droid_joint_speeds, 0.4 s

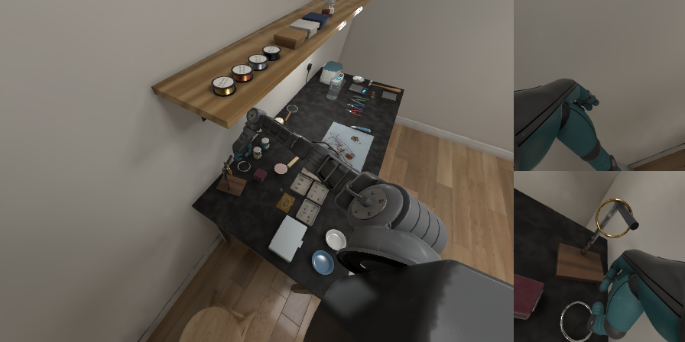R joints 27 48 -7 56 83 -88 -91, 514 -527 88, 2 1 -100, 36 93 1, 10, tips 17 29 106, 18 65 107, 6 43 74, -10 41 66. L joints 37 61 -33 114 48 -77 38, 554 318 265, 1 1 -100, -100 0 -1, 96, tips 15 12 123, 21 -106 124, 4 -106 125, -13 -107 122. Torso joints 460. Base. Head -63 55. Camera 193 -64 773, 26 -51 -82, -89 -46 0

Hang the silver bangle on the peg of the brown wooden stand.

[0.24, -0.26, -0.17, -0.51, -0.17, 0.17, -0.29, 0.90, 0.000, 0.000, 0.000, 0.000, 0.000, 0.000, 0.000, 0.000, 0.000, 0.000, 0.000, 0.000, 0.00, 0.00, 0.00, 0.00, 0.00, 0.00, 0.00, 0.00, 0.000, 0.000, 0.000, 0.000, 0.000, 0.000, 0.000, 0.000, 0.000, 0.000, 0.000, 0.000, 0.000, 0.000, 0.000, 0.000, 0.00, 0.00]
